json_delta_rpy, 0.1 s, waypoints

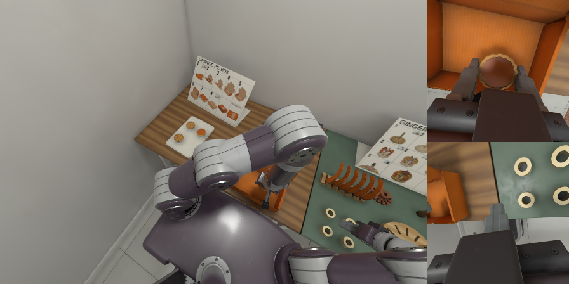R 298 -354 171, 37 31 -88, 1 -94 -33, 0. L 318 -54 108, 24 1 -97, -1 -100 -1, 57. Base. Camera 0 31 838, 47 27 -84, 50 -87 0

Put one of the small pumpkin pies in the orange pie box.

{"right": {"position": {"x": 1.3, "y": 1.1, "z": -0.1}, "rotation": {"roll": 0.1, "pitch": -0.5, "yaw": 0.3}}, "left": {"position": {"x": 27.9, "y": -11.2, "z": -16.1}, "rotation": {"roll": -1.0, "pitch": 0.4, "yaw": -0.2}, "grip": 0.59}, "base": {"forward": 0.7, "left": 0.0, "turn_left": 0.0}}
